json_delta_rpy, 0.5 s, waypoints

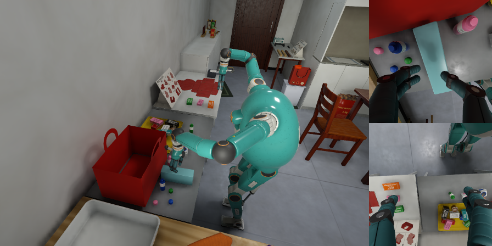R 298 -321 390, 0 0 -100, 0 100 0, 126, tips 0 -75 146, 12 74 147, -12 74 147. L 459 347 130, 1 1 -100, -27 -96 -1, 40, tips 0 29 146, 12 -28 147, -12 -28 146. Base. Camera 254 1112 986, 18 -80 -57, -97 -24 3

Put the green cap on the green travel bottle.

{"right": {"position": {"x": 0.1, "y": -0.1, "z": 0.0}, "middle": {"middle_x": 0.0, "middle_y": -0.1, "middle_z": 0.0}}, "left": {"position": {"x": 13.3, "y": 80.0, "z": -65.7}, "rotation": {"roll": -0.2, "pitch": 0.1, "yaw": -17.7}, "thumb": {"thumb_x": 0.0, "thumb_y": 0.1, "thumb_z": 0.0}, "index": {"index_x": 0.0, "index_y": -0.1, "index_z": -0.1}, "middle": {"middle_x": 0.0, "middle_y": -1.0, "middle_z": -0.1}}, "base": {"forward": 0.1, "left": 0.0, "turn_left": 0.0}}
